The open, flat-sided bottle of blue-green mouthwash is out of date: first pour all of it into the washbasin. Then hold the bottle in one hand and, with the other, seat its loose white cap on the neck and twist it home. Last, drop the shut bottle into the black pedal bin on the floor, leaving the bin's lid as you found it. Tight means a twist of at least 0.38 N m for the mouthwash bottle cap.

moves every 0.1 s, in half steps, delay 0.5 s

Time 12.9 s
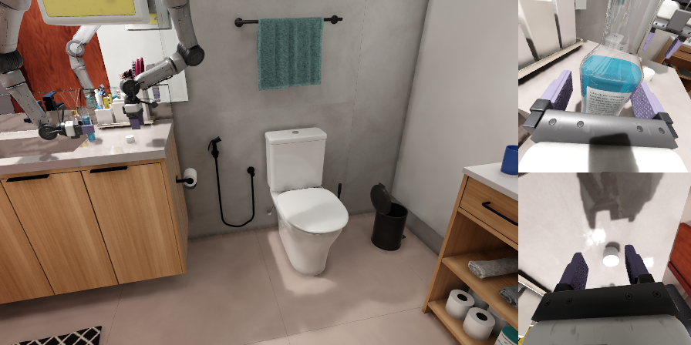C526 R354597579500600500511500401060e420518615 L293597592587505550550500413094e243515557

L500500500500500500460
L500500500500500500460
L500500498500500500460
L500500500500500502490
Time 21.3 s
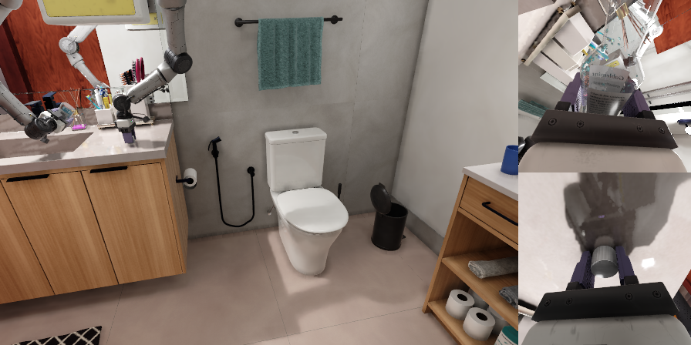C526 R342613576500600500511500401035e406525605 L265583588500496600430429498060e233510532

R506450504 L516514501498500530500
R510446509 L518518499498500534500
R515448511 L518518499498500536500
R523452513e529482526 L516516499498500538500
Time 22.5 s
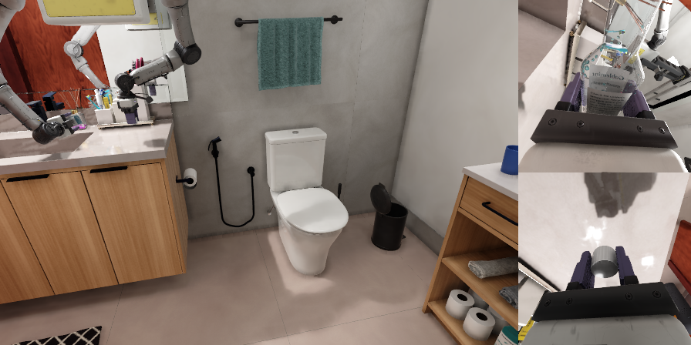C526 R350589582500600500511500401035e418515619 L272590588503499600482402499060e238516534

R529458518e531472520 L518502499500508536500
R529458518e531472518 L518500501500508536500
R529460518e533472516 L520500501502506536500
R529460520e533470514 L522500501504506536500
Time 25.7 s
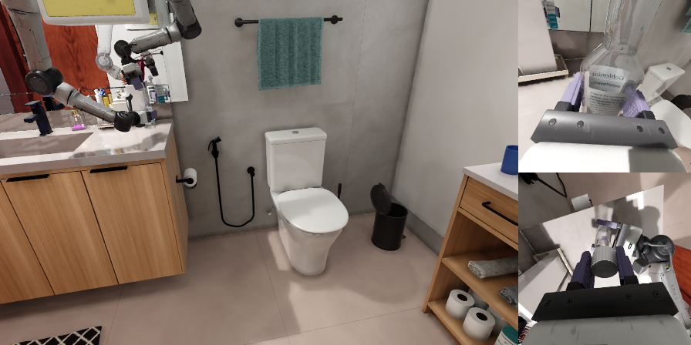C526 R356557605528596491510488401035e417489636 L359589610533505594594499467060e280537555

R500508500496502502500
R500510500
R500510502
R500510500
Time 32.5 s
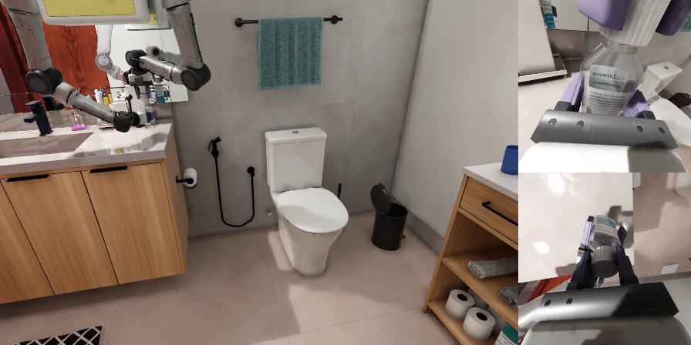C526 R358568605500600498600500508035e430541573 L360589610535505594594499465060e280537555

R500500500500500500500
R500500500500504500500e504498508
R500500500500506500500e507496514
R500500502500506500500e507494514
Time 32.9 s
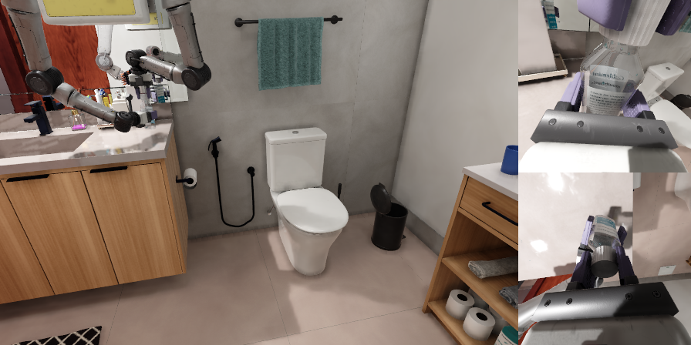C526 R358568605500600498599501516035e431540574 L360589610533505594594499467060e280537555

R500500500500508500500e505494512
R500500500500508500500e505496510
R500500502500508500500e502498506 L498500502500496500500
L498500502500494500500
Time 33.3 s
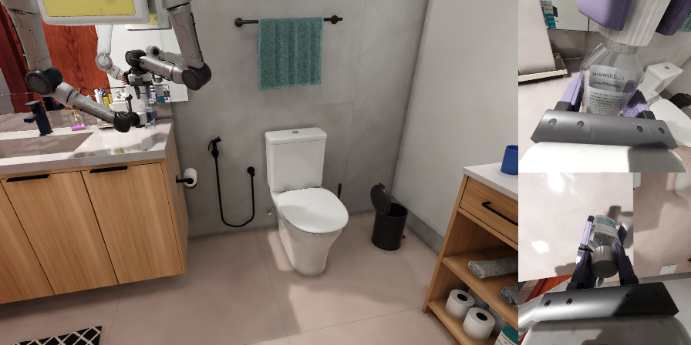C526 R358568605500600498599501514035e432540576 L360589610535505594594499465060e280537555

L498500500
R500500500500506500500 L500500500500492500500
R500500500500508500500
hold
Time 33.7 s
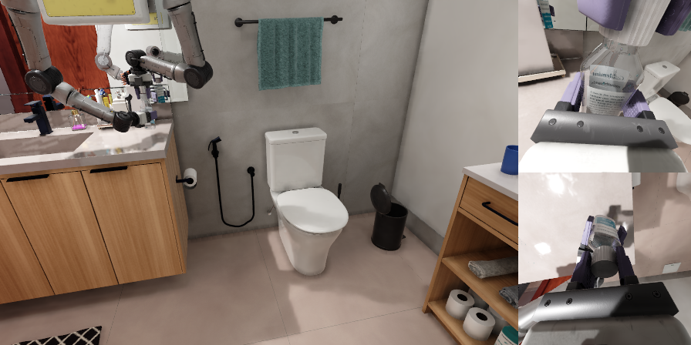C526 R358568605500600498599501511035e433539578 L360589610537505593593499463060e279536556

hold
hold
B500498500
B500494500
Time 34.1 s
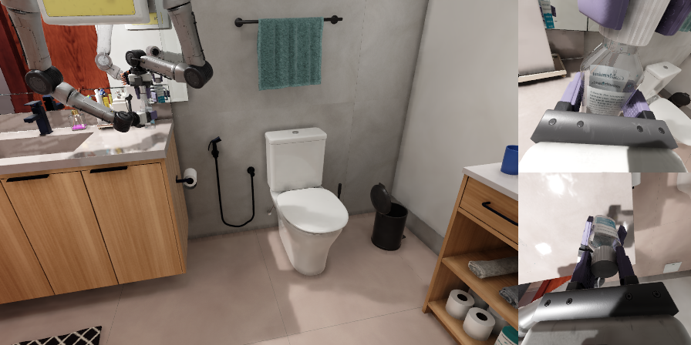C526 R358568605500600498599501510035e433539578 L360589610535505593594499465060e280536555

B500489500
B500485500
B500480500
B500476500
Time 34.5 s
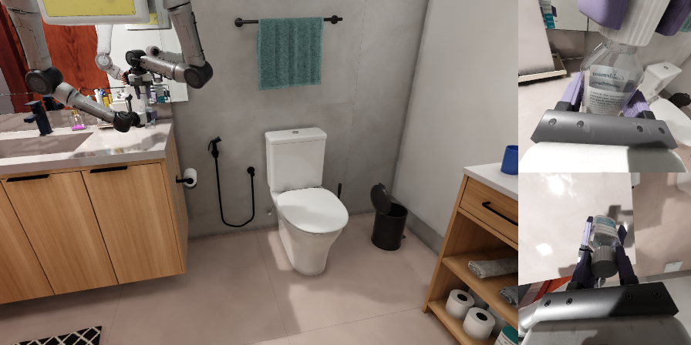C526 R358568605500600498600501510035e433539578 L360589610535505593594499465060e280537555

B500472500
B500468500
B501464500
B501460500
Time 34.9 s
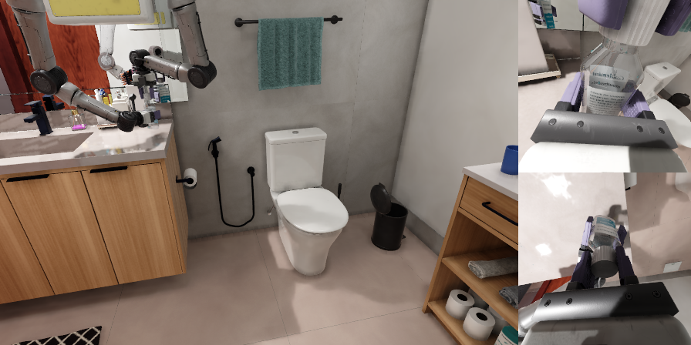C526 R364568606500600498600501509035e440539579 L366589611535505593594499465060e286537557

B500457500
B500453500
B500450500
B500446500
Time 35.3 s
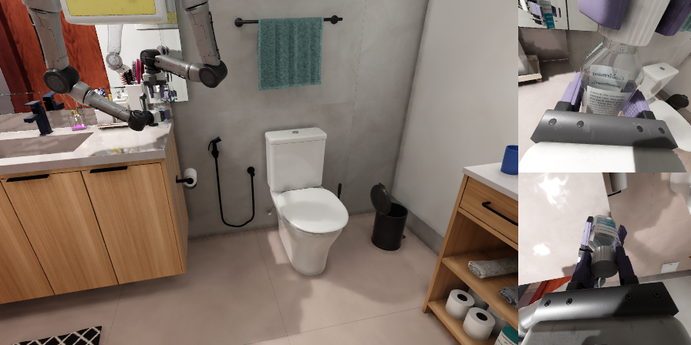C526 R378568609500600498600501509035e453539582 L380589614535505593594499465060e300537559

B501444500
B501441500
B500438500
B500436500
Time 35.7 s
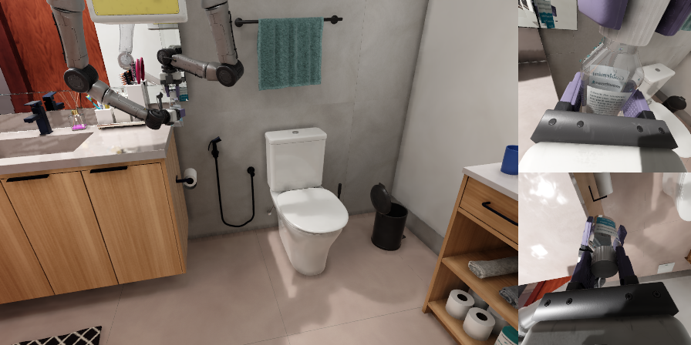C526 R397568613500600498600501509035e473539586 L399589618535505593594499465060e320537563

L500500500 B500434500
B500432500
B501430501
B501428501
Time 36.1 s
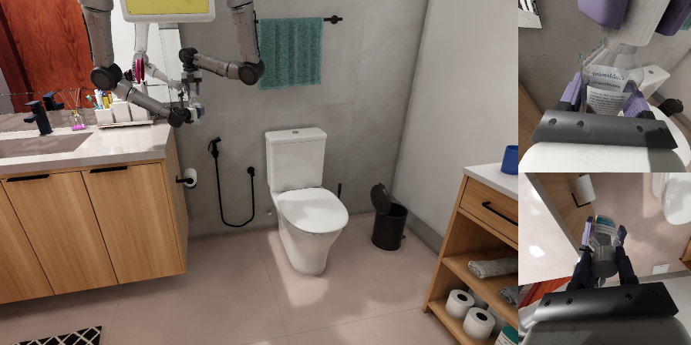C526 R423568618500600498600501509035e498539591 L425589623535505593594499465060e345537568

B500427500
B500426500
B500425500
B500425500
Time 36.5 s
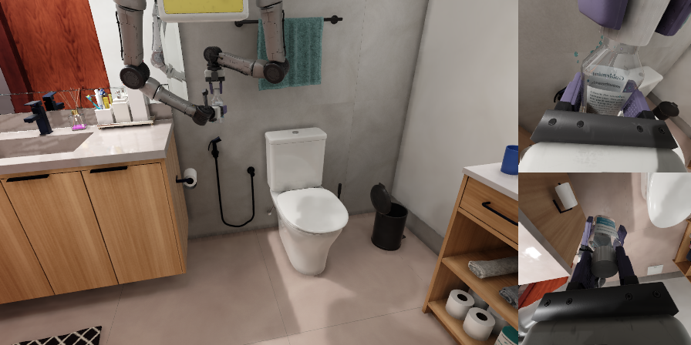C526 R452568623500600498600501510035e527539597 L454589628535505594594499465060e374537574

B501425500
B501425500
B500426500
B500427500
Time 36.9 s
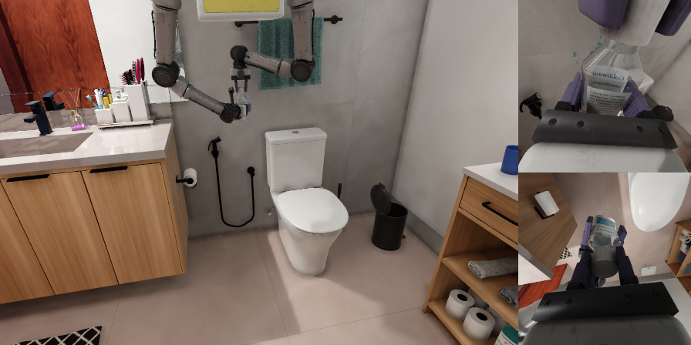C526 R484568629500600498600501510035e559539603 L486589634535505594594499465060e406537580

B500427500
B500428500
B501429500
B501431500
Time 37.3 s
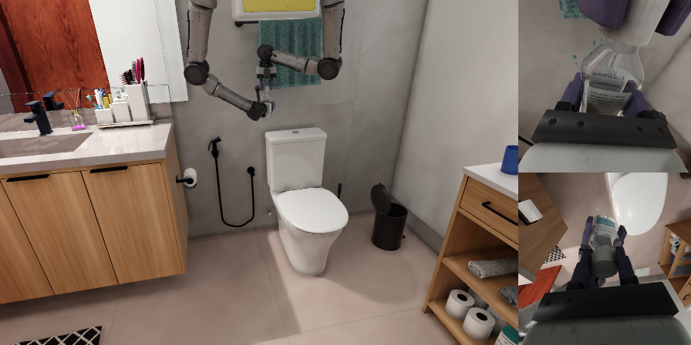C526 R516568636500600498600501510035e592539609 L518589641535505594594499465060e438536586

B500433500
B500435500
B500437500
B500439500
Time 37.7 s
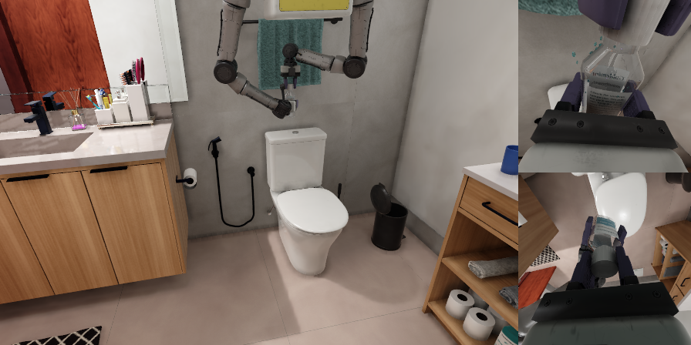C526 R544568641500600498600501510035e615539614 L546589646535505594594499465060e462536590

B500442500
B500446500
B501449500
B501452500
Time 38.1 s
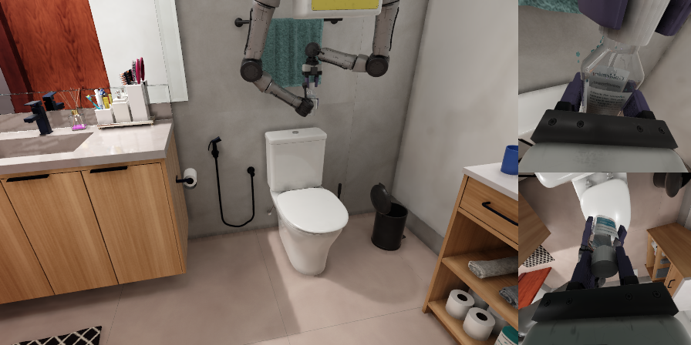C526 R572568647500600498600501510035e644539619 L574589652535505594594499465060e491537596

B500455500
B500459500
B500463501
B500467501
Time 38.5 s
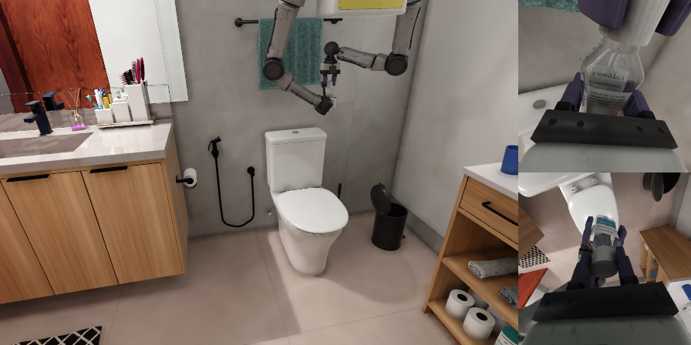C526 R597568651500600498600501510035e669539624 L599589656535505594594499465060e516537601

B500470500
B500474499
B500479500
B500484500
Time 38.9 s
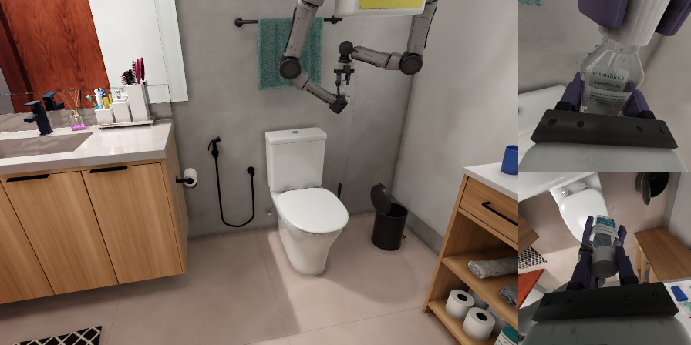C526 R616568655500600498600501510035e689539628 L618589660535505594594499465060e536537605

B500488500
B500492500
hold
hold
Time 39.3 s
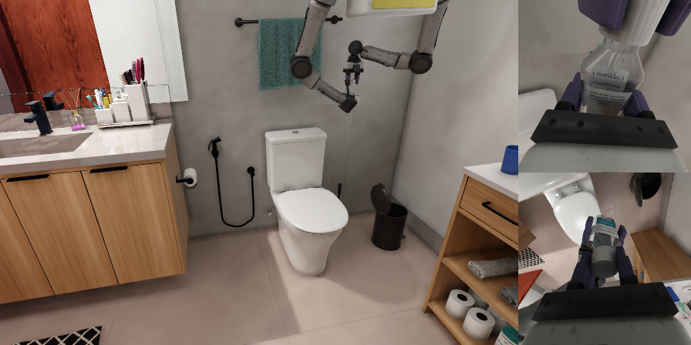C526 R629568658500600498600501510035e704539631 L631589663535505594594499465060e551537608

hold
hold
hold
L500500500
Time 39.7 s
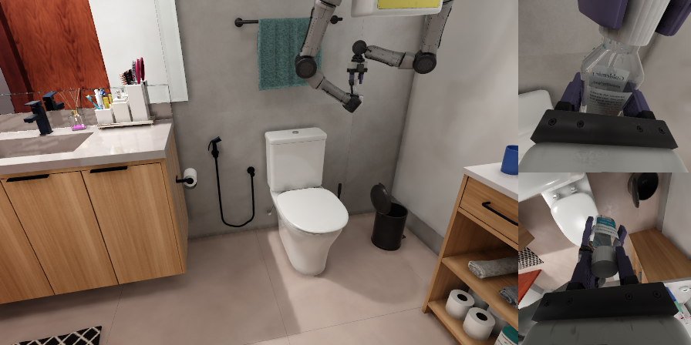C526 R633568658500600498600501510035e708539632 L635589663535505594594499465060e554537608

R500504500 L500504500
R500512500e500512500 L500512500e500512500
R500518500e500522500 L500518500e498520500
R500524500e498528498 L500524500e498528498
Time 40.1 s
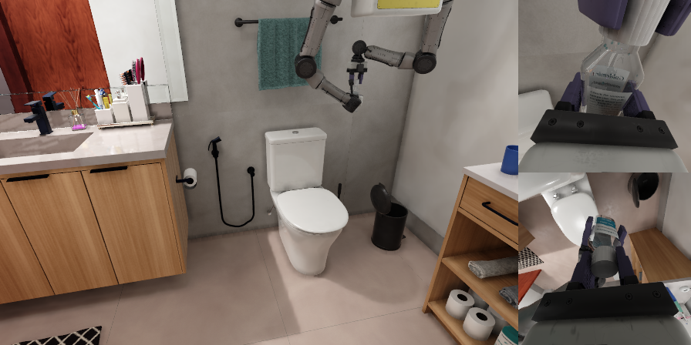C526 R632568658500600498600501510035e708539632 L634589663535505594594499465060e554537608

R500530500e498530498 L500530500e500530496
R500536500e498538498 L500536500e500538496
R500542500e498542498 L500540500e500542496
R500548500e498544496 L498548500e502544496
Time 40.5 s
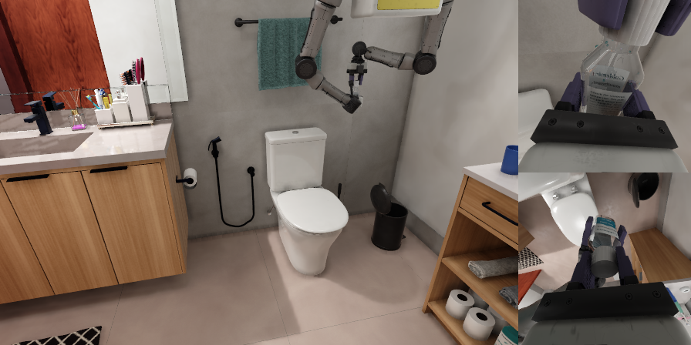C526 R632571658500600498600501510035e708541632 L634591663535505594594499465060e554539609

R500552500e500544496 L500552502e506546494
R500552500e500544496 L500552500e506546494
R500548500e498544496 L500546500e502544496
R500542502e498544496 L500542500e500544496
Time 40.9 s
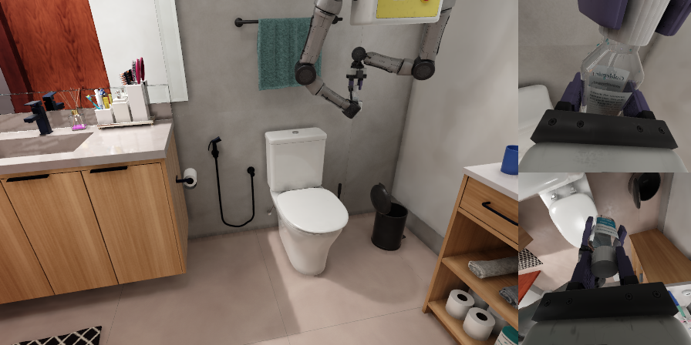C526 R632577658500600498600501510035e708547632 L634598663535505594594499465060e554544609

R500544502e498544496 L500542502e500544496
R500544500e498544498 L500544500e500544496
R500544500e498544498 L500542500e500544496
R500544500e498544498 L500542500e500544496
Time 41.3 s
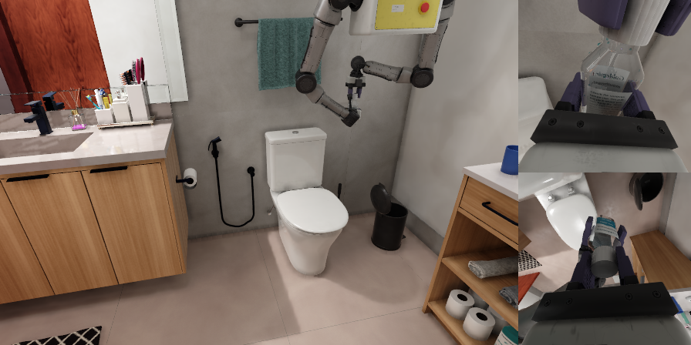C526 R632590658500600498600501510035e708559632 L634610663535505594594499465060e555556609

R500544500e498544496 L500544500e500544496
R500546500e498544496 L500546500e500544496
R500542500e498544498 L500542500e498544496
R500542500e498544498 L498542500e498544496
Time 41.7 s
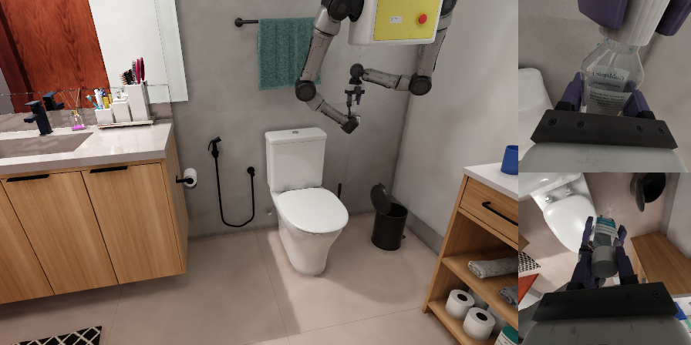C526 R632598658500600498600501510035e708566632 L634619663535505594594499465060e555564609

R498546500e498544496 L498544502e500544496
R500544500e498544496 L500544500e500544496
R500544500e498544498 L500544500e500544496
R500542500e498544498 L500542500e498544496
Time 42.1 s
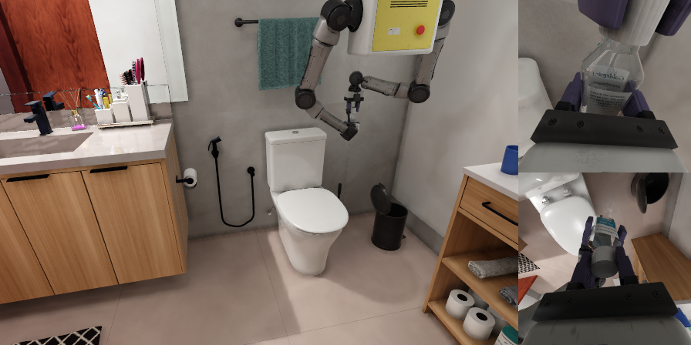C526 R632608658500600498600501510035e708576632 L634628663535505594594499465060e556573609

R500544502e498544498 L500544502e500544496
R500546502e498544496 L500546502e502544496
R500544500e498544496 L500542500e500544496
R500542500e498544498 L500542500e498544494
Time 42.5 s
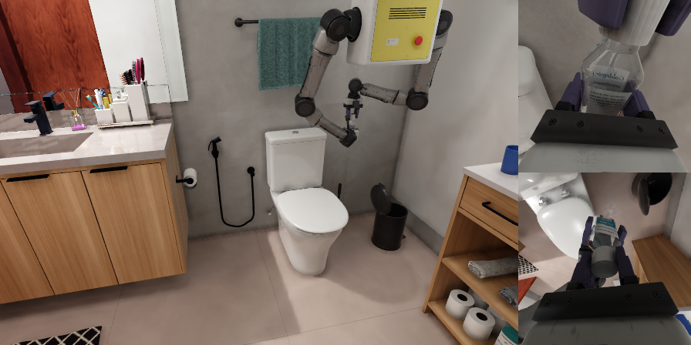C526 R632617658500600498600501510035e708585632 L634638663535505594594499465060e555583609

R498544500e498544498 L498544500e500544496
R500546500e498544496 L500546500e500544496
R500544500e498544496 L500544500e500544496
R500544500e498544498 L500544500e500544496
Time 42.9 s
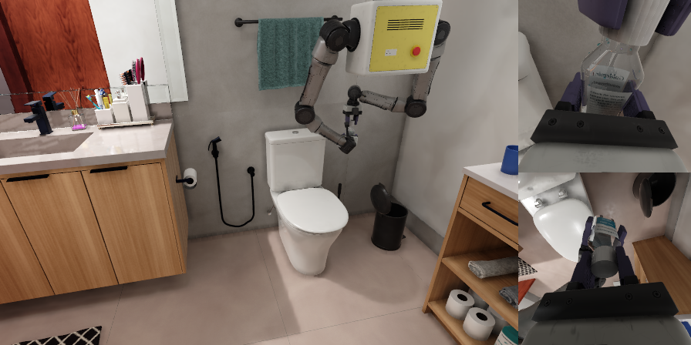C526 R632628658500600498600501510035e708597632 L634649663535505594594499465060e555595609

R500542500e498544498 L500542500e498544496
R500544500e498544496 L500544500e500544496
R500542500e498544496 L500542500e500544496
R500542500e498542498 L500542500e498542496
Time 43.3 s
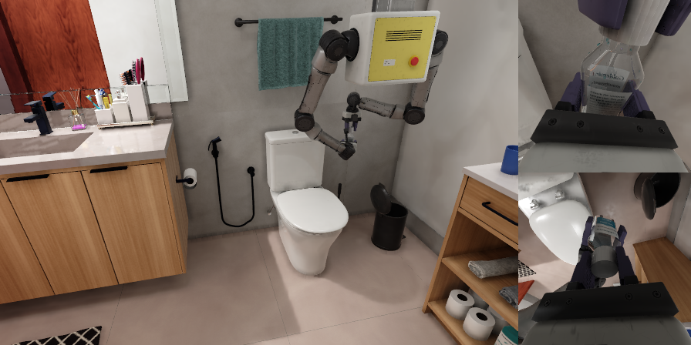C526 R632638658500600498600501510035e708607632 L634659663535505594594499465060e556605609

R498544502e498542498 L498544502e500544496
R500542502e498542498 L498542502e500542496
R500540500e498542496 L500540500e500542496
R500542500e498542496 L500542500e500542496
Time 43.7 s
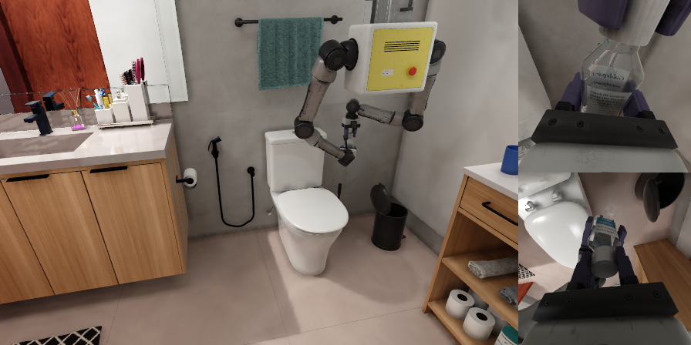C526 R632647658500600498600501510035e708616632 L634668663535505594594499465060e555614609

R500542500e498542498 L500542500e500542496
R500540500e498542498 L500540500e498542496
R500534500e498542498 L500534500e494542496
R500526500e496538500 L500526500e492536496
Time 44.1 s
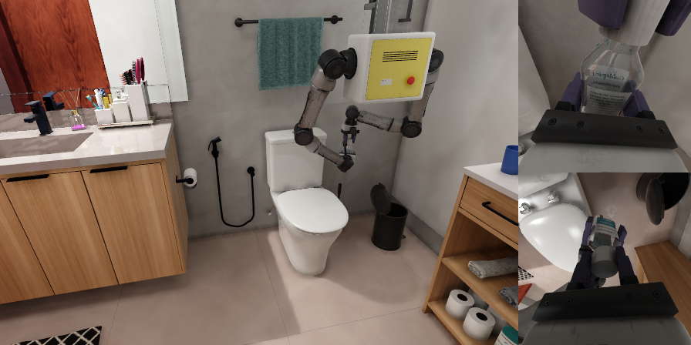C526 R632655658500600498600501510035e708623632 L634676663535505594594499465060e555621609

R498520500e498526498 L498520500e496524496
R498514502e498514498 L498514502e500514496
R500508502e498506496 L500508502e502506496
Re500502496 Le502502496
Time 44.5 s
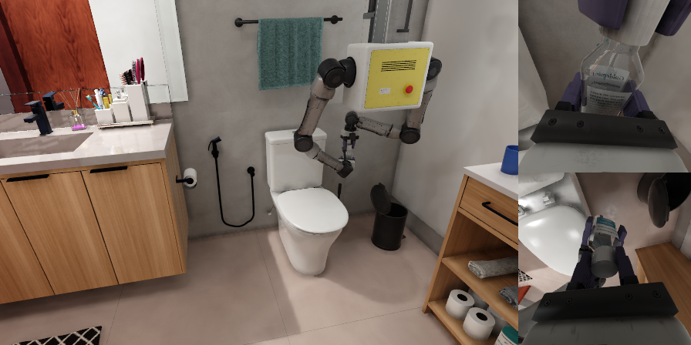C526 R632664658500600498600501510035e708633632 L634685663535505594594499465060e555630609

hold
hold
L500502500500500500534
hold
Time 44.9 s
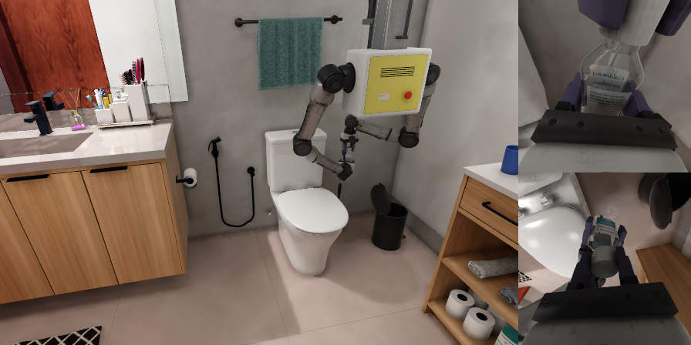C526 R632668658500600498600501510035e708639632 L634689663535505594594499465060e554636609

hold
R500500500500500500500
hold
R500500500500498500500
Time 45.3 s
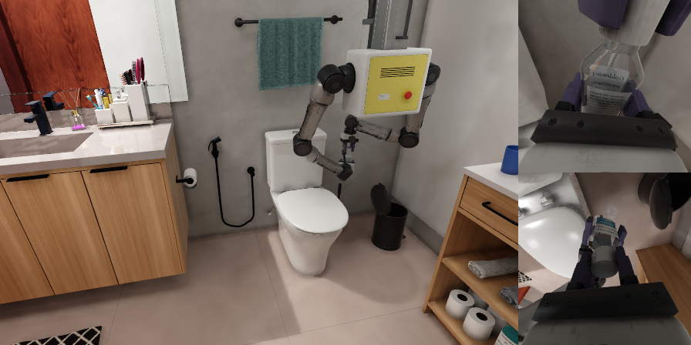C526 R632668658500600498600501509035e708639632 L634689663535505594594499465060e554636609

hold
hold
L498500496
L493498484
